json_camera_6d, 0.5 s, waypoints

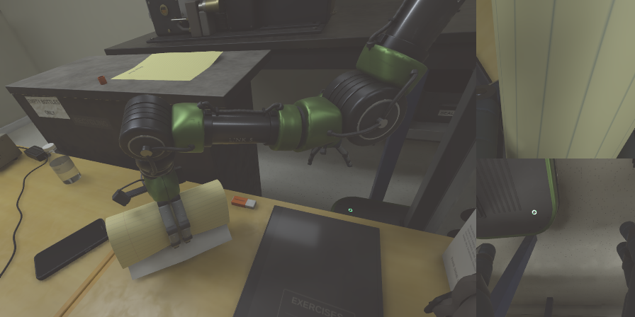R 365 14 950, 25 75 61, -88 -9 47, 126, tips 0 -75 146, 12 74 147, -12 74 147. L -121 152 477, 19 94 29, -45 -18 88, 27, tips 0 25 145, 12 -20 146, -12 -20 146. Camera 1219, -13 -79 -60
{"right": {"position": [0.365, 0.014, 0.950], "rotation": [-0.410, 0.657, -0.633, -0.876, -0.091, 0.474], "gripper": 0.126, "thumb": [0.000, -0.075, 0.146], "index": [0.012, 0.074, 0.147], "middle": [-0.012, 0.074, 0.147]}, "left": {"position": [-0.121, 0.152, 0.477], "rotation": [-0.874, 0.297, -0.384, -0.447, -0.182, 0.876], "gripper": 0.027, "thumb": [0.000, 0.025, 0.145], "index": [0.012, -0.020, 0.146], "middle": [-0.012, -0.020, 0.146]}}

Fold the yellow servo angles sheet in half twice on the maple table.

{"right": {"position": [0.365, 0.014, 0.950], "rotation": [-0.410, 0.657, -0.633, -0.876, -0.091, 0.474], "gripper": 0.126, "thumb": [0.000, -0.075, 0.146], "index": [0.012, 0.074, 0.147], "middle": [-0.012, 0.074, 0.147]}, "left": {"position": [-0.122, 0.146, 0.482], "rotation": [-0.626, 0.481, -0.614, -0.757, -0.188, 0.626], "gripper": 0.027, "thumb": [0.000, 0.025, 0.145], "index": [0.012, -0.020, 0.146], "middle": [-0.012, -0.020, 0.146]}}
